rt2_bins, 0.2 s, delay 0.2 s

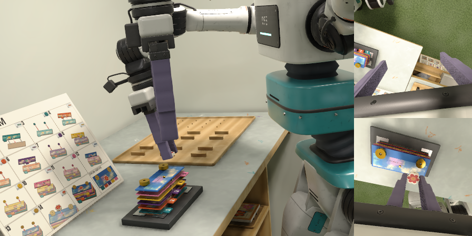R 419 54 130, -21 7 -98, -38 -92 1, 28. L 426 397 290, 0 0 -100, 0 100 0, 128. Base. Camera 447 1102 462, -5 -97 -23, -99 8 -11

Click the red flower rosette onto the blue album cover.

0 130 132 120 129 127 129 208 128 128 128 128 128 128 0 128 128 128
